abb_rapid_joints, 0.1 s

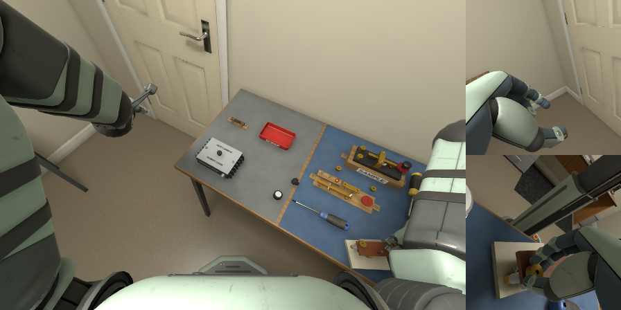R joints 96 32 -53 86 -67 -41 -151, 219 -480 84, 0 0 -100, -63 78 0, 12, tips 13 27 104, 20 51 105, 5 53 105, -8 34 54. L joints 151 -7 -1 127 20 26 70, 541 262 330, 53 -19 -83, -56 -81 -18, 18, tips 13 -18 105, 13 -61 106, 6 -37 62, -9 -34 55. Torso joints 829. Base. Head 0 58. Camera 123 -2 745, 53 0 -85, 0 -100 0
T_ROB_R: MoveAbsJ [96.3,31.8,-52.9,86.5,-67.0,-40.9,-151.0], vmax, fine, tool0;
T_ROB_R: g_MoveTo 12.3;
T_ROB_R: Set_thumb [12.7,27.0,104.2];
T_ROB_R: Set_index [19.8,50.7,105.1];
T_ROB_R: Set_middle [5.1,53.1,105.1];
T_ROB_R: Set_ring [-8.4,33.5,54.4];
T_ROB_L: MoveAbsJ [151.2,-6.5,-0.7,127.3,20.2,26.4,69.6], vmax, fine, tool0;
T_ROB_L: g_MoveTo 17.9;
T_ROB_L: Set_thumb [12.8,-18.3,104.5];
T_ROB_L: Set_index [12.6,-60.6,105.5];
T_ROB_L: Set_middle [5.5,-36.9,61.9];
T_ROB_L: Set_ring [-8.5,-33.9,55.3];
Set_torso [828.8];
Set_base [0.0,0.0,0.0];
Set_head [0.0,58.1];

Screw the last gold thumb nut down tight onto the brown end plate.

T_ROB_R: MoveAbsJ [97.6,34.3,-51.8,86.1,-67.1,-41.4,-147.5], vmax, fine, tool0;
T_ROB_R: g_MoveTo 0.0;
T_ROB_R: Set_thumb [13.4,38.2,101.4];
T_ROB_R: Set_index [19.0,45.6,103.3];
T_ROB_R: Set_middle [5.0,48.0,103.4];
T_ROB_R: Set_ring [-8.4,33.5,52.0];
T_ROB_L: MoveAbsJ [151.2,-6.5,-0.7,127.5,20.2,26.5,69.6], vmax, fine, tool0;
T_ROB_L: g_MoveTo 18.0;
T_ROB_L: Set_thumb [12.6,-18.5,104.7];
T_ROB_L: Set_index [12.3,-61.1,105.4];
T_ROB_L: Set_middle [5.5,-37.0,62.1];
T_ROB_L: Set_ring [-8.5,-33.9,55.4];
Set_head [-0.1,57.9];
